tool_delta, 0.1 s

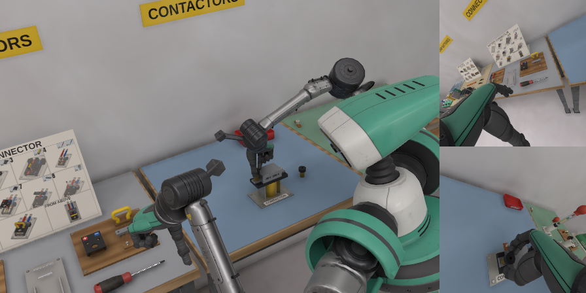R 45 774 1139, -2 100 0, 22 0 98, 32, tips 15 23 125, 24 70 125, 6 71 126, -10 40 66, -21 39 60. L -165 596 626, 0 100 0, 81 0 -59, 96, tips 15 12 123, 23 -106 124, 6 -106 125, -10 -40 66, -21 -39 60. Base. Camera 896, -5 51 86, 100 9 0

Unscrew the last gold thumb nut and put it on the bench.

R500500500499499560501t500500500i500500500r500500499l500500500 L500500499500500500500t500500500i500500500r500500501l501500500 B500500500
